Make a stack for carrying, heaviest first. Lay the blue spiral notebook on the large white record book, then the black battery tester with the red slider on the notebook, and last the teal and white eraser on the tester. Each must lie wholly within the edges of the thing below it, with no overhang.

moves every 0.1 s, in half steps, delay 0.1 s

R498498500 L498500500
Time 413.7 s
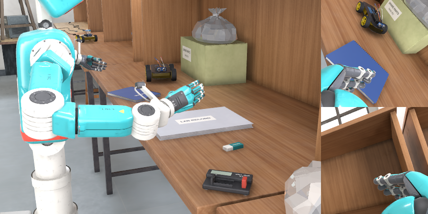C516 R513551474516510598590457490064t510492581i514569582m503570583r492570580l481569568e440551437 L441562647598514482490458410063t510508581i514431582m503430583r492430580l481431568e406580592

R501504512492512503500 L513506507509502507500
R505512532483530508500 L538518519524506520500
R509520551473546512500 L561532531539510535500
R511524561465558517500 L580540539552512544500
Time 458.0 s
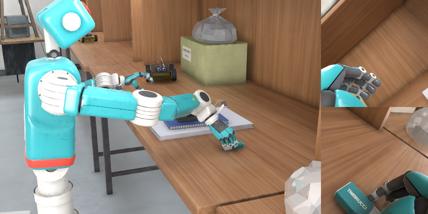C516 R552605519540589520544500410011t516513582i510539582m504529544r493526538l486526534e488567496 L489578603582558501445579473030t510489582i514449583m502449582r491448580l482447572e399589603

Rt495510498m500501499r500501500l500501500
Rt497509498
Rt499508498
Rm500500501
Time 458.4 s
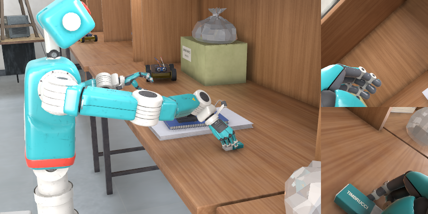C516 R552605519540589520544500410012t512514582i510541583m504530542r493528538l486527534e488567496 L489578603582557501445579473030t510489582i514449583m502449582r491448580l482447572e399589603

R496494496l500499501
R496472496t500508499
R496448496
R492430501500496500500t499508499r500500501
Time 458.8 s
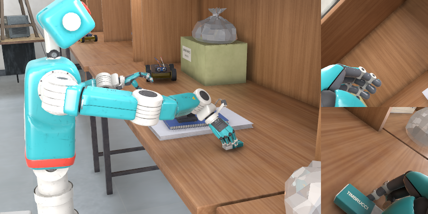C516 R552603519540589520544500410012t512513582i510541583m504530543r493528538l485527535e488566495 L489578603582558501445579473030t510489582i514449583m502449582r491448580l482447572e399589603

R487426511500488500500
R471438537502468500500
R454456566502446500500e502482480
R441472583500430498500e500488482
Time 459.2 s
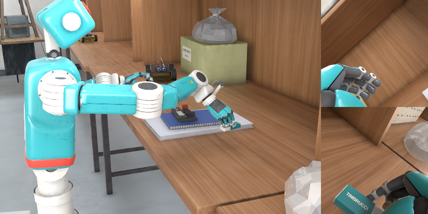C516 R549589523538589524553501415012t511513582i510541583m504530543r493528539l485527535e489561491 L489578603582557501445579473030t510489582i514449583m502449582r491448580l482447572e399589603

R436484592500422500500e499494490
R434490596500420500500
R436490598500420500500
R436488598500420500500
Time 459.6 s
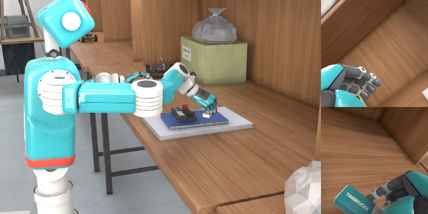C516 R537585543521589540589500455012t511513582i510541583m504530543r493528539l485527535e489559489 L489578603582557501445579473030t510489582i514449583m502449582r491448580l482447572e399589603

R436490598502420500500
R440496592502428500500
R447506583502440502500e494500549
R457522562502462502500
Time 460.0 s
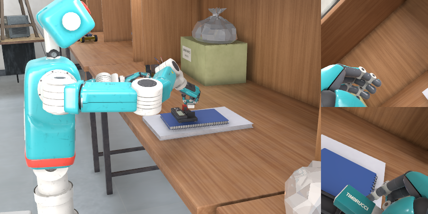C516 R523583564497589545600500509012t511513582i510541583m504530543r493528539l485527535e489559495 L489578603582557501445579473030t510489582i514449583m502449582r491448580l482447572e399589603

R469534541500484500500
R484524519
R494508503
R498500496502500500500
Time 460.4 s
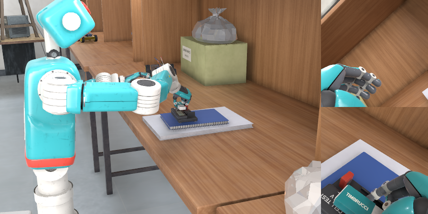C516 R517588574488589543597500526012t511513582i510541583m504530543r493528539l485527535e488561502 L489578603582558501445579473030t510489582i514449583m502449582r491448580l482447572e399589603

hold
hold
R498508496
R498516496
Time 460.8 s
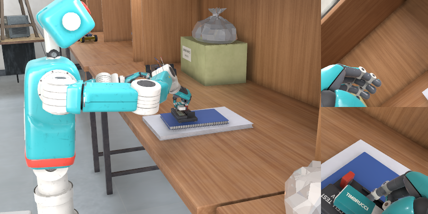C516 R517589574488589544597500526012t511513582i510541583m504530543r493528539l485527535e488562502 L489578603582557501445579473030t510489582i514449583m502449582r491448580l482447572e399589603

R500516496t499508498
R498512498
R498506498
hold
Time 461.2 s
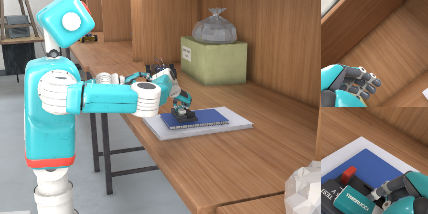C516 R517592574488589544597500526012t510513582i510541583m504530543r493528539l485527535e488563502 L489578603582558501445579473030t510489582i514449583m502449582r491448580l482447572e399589603

hold
Rt501506499i501494498 Lt500507500i500494500m500494500r500494500l500495500
Rt500502500i500498500 Lt500519500i500483500m500482500r500482500l500486497
Rt500499500i500501500 Lm500482500l500487496
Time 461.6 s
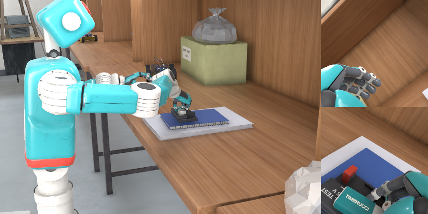C516 R517592574488589544597500526012t509513582i510541583m504530543r493528539l485527535e488564502 L489578603582557501445579473032t510490582i514448583m502448582r491447580l482446572e399589603

Rt500497500i500503500
Rt500495500i500505500 Li500497499r500496499l500496498
Rt500484500i500520499m500499502r500500501l500499501
Rt501484500i500522499m500499503r500500502l501499502
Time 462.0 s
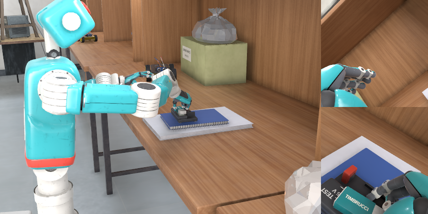C516 R517592574488589544597500526017t509510582i510544583m504530543r493528539l485527535e488564502 L489578603582557501445579473063t510507581i514432582m502430583r491431580l482434569e399589603

Rt501490500i500516499m500500504l501499502
Rm500500504
Rt500501500r500500501l500500501
Rr500500501l500500501
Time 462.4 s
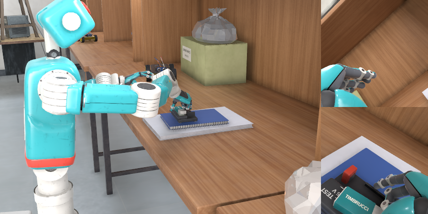C516 R517592574488589544597500526041t510496582i510564583m504529547r493528541l486525537e488564502 L489578603582557501445579473063t510508581i514433583m502430582r491430580l482431568e399589603

Rr500500501l500500501
R498494496r500500501l500500501
R495472494
R493446489502504498500l500500501
R485436463507514493500
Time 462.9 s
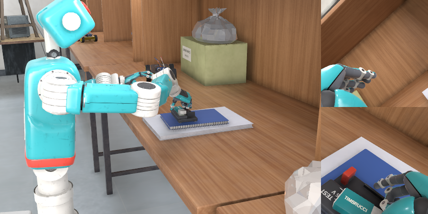C516 R517590574488589544597500526040t510497582i510565583m504529549r493528542l486525538e488562502 L489578603582558501445579473063t510508581i514433583m502430582r491430580l482431568e399589603

R476440436513526489500
R469446416517534486500r500499501
R466450413519536484500e502488426
R467456419517534484500
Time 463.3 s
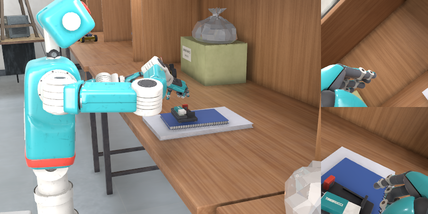C516 R513578563502585552599491509040t510497582i510565583m504529549r494528543l486525539e489559490 L489578603582557501445579473063t510508581i514433583m502430582r491430580l482431568e399589603

R472464430515530487500
R482478457509518493500
R492492483
hold
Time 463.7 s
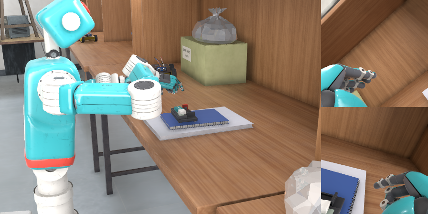C516 R508570550521578558598483488040t510497582i510565583m504529549r494527543l486525539e489557480 L489578603582557501445579473063t510508581i514433583m502430582r491430580l482431568e399589603

hold
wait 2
L498498496
R500500498 L495498494
hold
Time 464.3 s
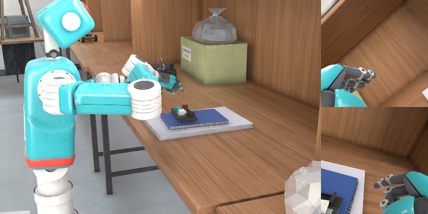C516 R508570549521579558598483488040t510497582i510565583m504529549r494527543l486525539e489557480 L489578603582557501445579473063t510508581i514433583m502430582r491430580l482431568e399589603

hold
R498498498
hold
hold
